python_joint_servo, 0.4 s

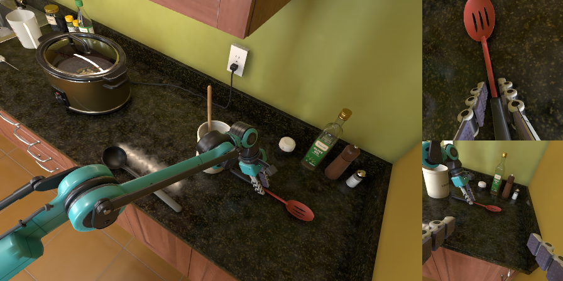R joints 56 -7 146 65 65 100, 400 -353 241, 92 10 -38, 12 -99 2, 116. L joints -19 77 105 24 75 102, 777 -189 25, 11 -46 -88, -99 4 -14, 21. Torso joints 222. Camera 275 -199 793, 57 27 -77, 54 -84 10
right.servo_j([0.985, -0.121, 2.546, 1.142, 1.133, 1.737])
right.gripper.move(0.116)
left.servo_j([-0.335, 1.341, 1.841, 0.423, 1.314, 1.779])
left.gripper.move(0.021)
torso.move(0.222)

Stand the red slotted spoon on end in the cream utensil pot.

right.servo_j([0.985, -0.122, 2.545, 1.142, 1.133, 1.737])
left.servo_j([-0.336, 1.342, 1.845, 0.424, 1.311, 1.780])
left.gripper.move(0.000)
